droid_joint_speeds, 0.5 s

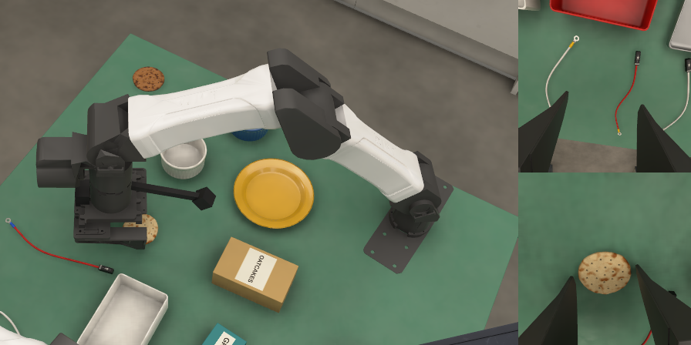R joints 40 46 64 67 90 1, 392 -25 874, 5 3 -100, -63 78 0, 65. L joints -1 24 77 78 88 3, 396 295 973, 1 -4 -100, -7 100 -4, 75. Camera 25 384 1913, 22 -49 -84, -83 -56 10

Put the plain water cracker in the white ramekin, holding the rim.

[0.00, 0.00, 0.01, -0.01, -0.01, -0.01, 0.23, 0.00, 0.00, 0.00, 0.00, 0.00, 0.00, 0.00]
